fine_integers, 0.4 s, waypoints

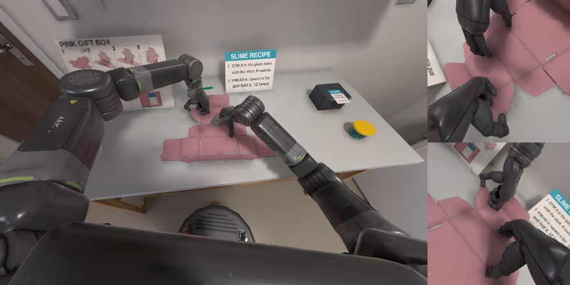R 504 -3 816, 1 0 -100, 90 44 1, 83, tips 13 -3 124, 20 96 126, 3 95 124, -13 98 122, -27 97 106. L 573 156 818, -6 51 -86, -17 84 52, 28, tips 16 -17 108, 16 -75 107, 6 -44 74, -10 -40 66, -21 -39 60. Base. Head 6 54. Camera 98 11 1326, 53 6 -85, 10 -99 -1
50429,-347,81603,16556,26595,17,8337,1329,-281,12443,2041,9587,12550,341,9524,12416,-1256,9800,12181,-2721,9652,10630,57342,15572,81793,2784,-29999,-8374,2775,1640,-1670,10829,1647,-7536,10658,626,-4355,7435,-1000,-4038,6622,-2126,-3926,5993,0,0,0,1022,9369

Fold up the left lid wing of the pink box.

50074,-511,79880,16564,26760,-229,8523,1533,-226,12469,2118,9641,12549,375,9836,12520,-1254,9819,12178,-2745,9793,10560,57206,15338,82779,2972,-30264,-9444,1762,1842,-2473,10028,1569,-7559,10850,627,-4356,7445,-1003,-4040,6623,-2096,-3928,6003,0,2,-3,1022,9367
